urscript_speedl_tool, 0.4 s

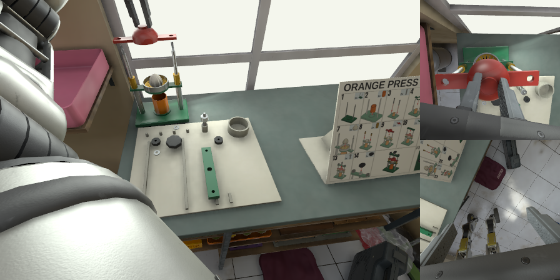R 466 132 130, 0 100 0, 75 0 -66, 110. L -197 193 637, 2 98 21, 100 0 -10, 27. Base. Head 41 48. Camera 539, 0 74 67, 100 0 0

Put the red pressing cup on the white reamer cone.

speedl(in_tool([0.000, 0.000, 0.000, 0.00, 0.00, 0.00]), a=5) # right
rq_move(0) # right
speedl(in_tool([-0.009, -0.001, 0.050, 0.00, 0.00, -0.02]), a=5) # left
rq_move(252) # left
set_base([0.000, 0.000, 0.000])
set_head([0.00, 0.00])
